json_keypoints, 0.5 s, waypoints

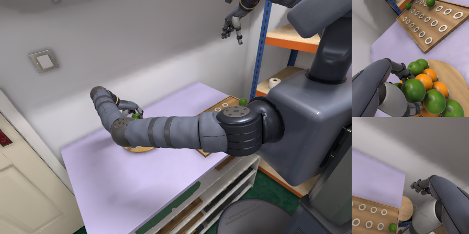R 500 -60 453, 0 0 -100, 100 0 0, 96, tips 15 -12 123, 21 106 124, 4 106 125, -13 107 122, -28 104 102. L 572 447 140, -1 0 -100, -17 99 0, 42, tips 15 -18 124, 23 -76 125, 6 -76 125, -10 -43 56, -22 -42 51. Base. Camera -197 464 706, 75 -23 -62, -38 -92 -11
{"right": {"points": [500.1, -59.7, 572.8, 442.1, -59.8, 452.8, 558.1, -59.8, 452.8], "thumb": [14.9, -12.0, 123.1], "index": [21.1, 105.7, 124.2], "middle": [3.9, 106.3, 125.3], "ring": [-12.5, 106.7, 121.6], "little": [-28.2, 104.4, 102.2]}, "left": {"points": [573.2, 447.1, 259.9, 567.1, 477.9, 139.9, 577.9, 416.3, 139.8], "thumb": [15.2, -18.2, 124.5], "index": [23.4, -75.7, 125.3], "middle": [6.4, -75.5, 124.9], "ring": [-10.5, -42.5, 56.1], "little": [-21.9, -41.9, 51.1]}, "base": [0.0, 0.0, 0.000]}

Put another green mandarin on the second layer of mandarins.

{"right": {"points": [500.5, -59.7, 572.7, 442.4, -59.7, 452.7, 558.4, -59.8, 452.7]}, "left": {"points": [576.0, 447.2, 245.2, 569.9, 480.3, 125.1, 581.6, 413.8, 125.2], "thumb": [15.0, -14.6, 124.7], "index": [23.8, -78.8, 125.4], "middle": [6.5, -78.7, 125.3], "ring": [-10.7, -42.8, 55.7], "little": [-21.2, -41.1, 51.9]}, "base": [0.0, 0.0, -0.001]}
